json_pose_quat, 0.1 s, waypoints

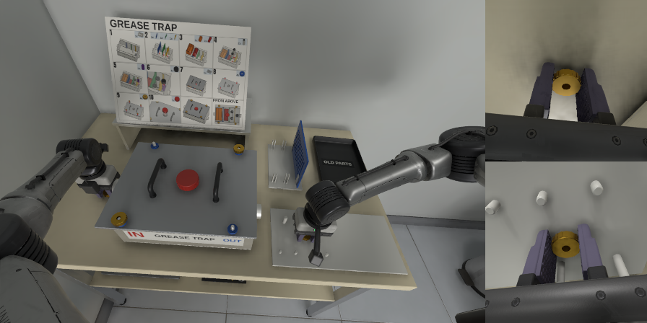R 352 -30 21, 0 0 -100, 21 98 0, 27. L 576 540 15, 0 0 -100, -20 -98 0, 28. Base. Camera 129 223 615, 65 -15 -75, -17 -98 6
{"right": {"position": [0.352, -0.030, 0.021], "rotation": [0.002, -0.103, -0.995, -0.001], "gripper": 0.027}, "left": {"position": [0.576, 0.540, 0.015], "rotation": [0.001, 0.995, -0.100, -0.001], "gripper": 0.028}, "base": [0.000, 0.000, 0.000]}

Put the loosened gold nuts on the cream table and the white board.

{"right": {"position": [0.353, -0.031, 0.021], "rotation": [0.001, -0.099, -0.995, -0.001], "gripper": 0.044}, "left": {"position": [0.575, 0.540, 0.016], "rotation": [0.001, 0.995, -0.104, -0.001], "gripper": 0.044}, "base": [0.001, 0.000, 0.001]}
